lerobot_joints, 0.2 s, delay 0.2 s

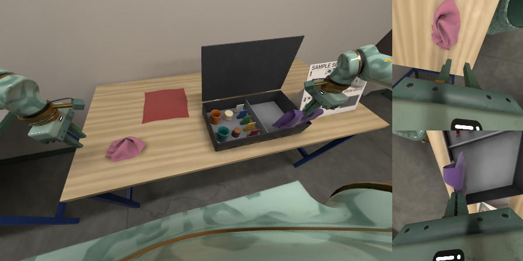R joints 97 87 -102 91 -120 96 -114, 380 -565 197, 0 -1 -100, 100 -2 0, 4. L joints 117 59 -124 109 -109 86 -70, 440 316 220, 0 0 -100, -100 3 0, 30. Torso joints 380. Base. Head -14 55. Camera 122 -17 606, 56 -14 -82, -24 -97 0
{"right_j1.pos": 97.1, "right_j2.pos": 87.5, "right_j3.pos": -102.1, "right_j4.pos": 91.2, "right_j5.pos": -119.6, "right_j6.pos": 95.7, "right_j7.pos": -113.8, "right_grip.pos": 3, "left_j1.pos": 116.6, "left_j2.pos": 58.6, "left_j3.pos": -123.5, "left_j4.pos": 109.0, "left_j5.pos": -109.0, "left_j6.pos": 86.0, "left_j7.pos": -70.2, "left_grip.pos": 27, "t1.pos": 380.0, "forward.pos": 0.0, "left.pos": 0.0, "turn_left.pos": 0.0, "pan.pos": -13.9, "tilt.pos": 55.0}

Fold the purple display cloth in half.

{"right_j1.pos": 96.9, "right_j2.pos": 96.2, "right_j3.pos": -100.0, "right_j4.pos": 101.2, "right_j5.pos": -122.6, "right_j6.pos": 99.1, "right_j7.pos": -113.9, "right_grip.pos": 0, "left_j1.pos": 116.6, "left_j2.pos": 58.6, "left_j3.pos": -123.5, "left_j4.pos": 109.0, "left_j5.pos": -109.1, "left_j6.pos": 86.0, "left_j7.pos": -70.2, "left_grip.pos": 27, "t1.pos": 379.9, "forward.pos": 0.0, "left.pos": 0.1, "turn_left.pos": 0.0, "pan.pos": -13.8, "tilt.pos": 55.0}
